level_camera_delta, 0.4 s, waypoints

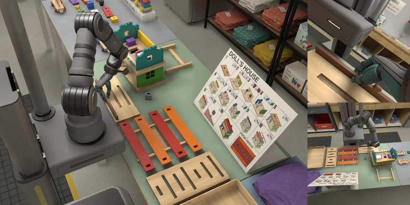R -216 1066 1122, 12 97 -21, -89 1 -45, 5, tips 13 31 105, 20 48 106, 6 48 106. Base. Camera 1103, 0 70 71, 100 0 0

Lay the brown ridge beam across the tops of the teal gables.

R505354508500513498495t501508498i499496499m500496498 B500500500
